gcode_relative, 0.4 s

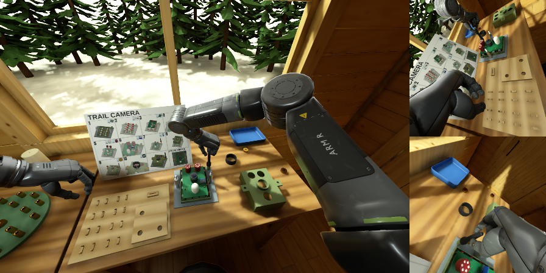R 505 -132 112, 1 0 -100, -4 -100 0, 6, tips 15 33 124, 16 62 126, 7 45 63, -11 43 56, -22 42 51. L 379 290 172, 0 0 -100, -51 86 0, 13, tips 15 -33 125, 24 -61 126, 7 -61 126, -10 -41 66, -22 -39 59. Base. Camera 95 -16 569, 74 -17 -65, -22 -98 1

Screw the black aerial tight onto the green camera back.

T1 G91 G1 X-0.4 Y-0.6 Z-8.7 A0.3 B-5.9 C37.7 S16.4
T1 M100 (thumb) -0.1 -4.2 1.1
T1 M100 (index) -0.9 3.1 -0.3
T1 M100 (middle) -1.0 -1.4 8.0
T1 M100 (ring) 0.6 -2.0 5.6
T1 M100 (little) 0.7 -3.0 6.9
T2 G91 G1 X0.0 Y0.0 Z0.0 A0.0 B0.0 C0.0 S12.2
